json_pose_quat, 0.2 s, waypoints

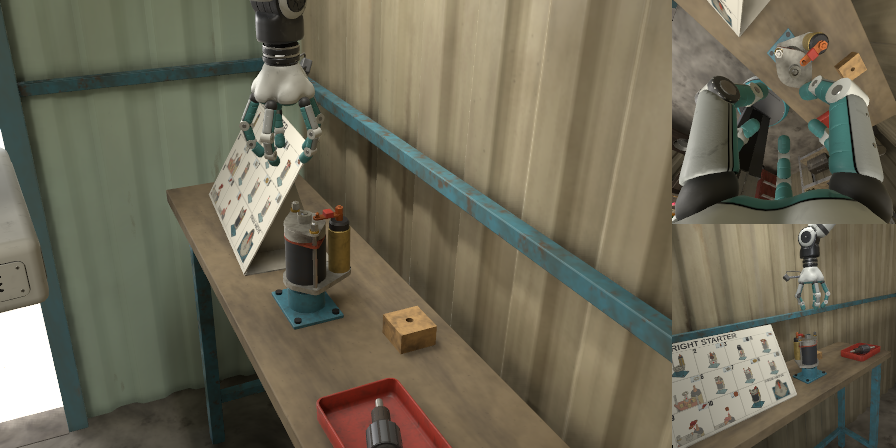R 590 207 328, 1 0 -100, -22 -98 0, 68, tips 0 -43 147, 40 -13 147, 24 34 147, -25 34 147, -40 -13 147. Camera 132 -825 757, 42 78 -45, 88 -47 0
{"arm": {"position": [0.590, 0.207, 0.328], "rotation": [0.000, -0.994, 0.110, -0.003], "gripper": 0.068, "thumb": [0.000, -0.043, 0.147], "index": [0.040, -0.013, 0.147], "middle": [0.024, 0.034, 0.147], "ring": [-0.025, 0.034, 0.147], "little": [-0.040, -0.013, 0.147]}}

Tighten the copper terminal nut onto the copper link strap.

{"arm": {"position": [0.542, 0.211, 0.346], "rotation": [-0.001, -0.999, -0.038, 0.001], "gripper": 0.089, "thumb": [0.000, -0.054, 0.147], "index": [0.051, -0.017, 0.147], "middle": [0.031, 0.044, 0.147], "ring": [-0.032, 0.044, 0.147], "little": [-0.052, -0.016, 0.147]}}
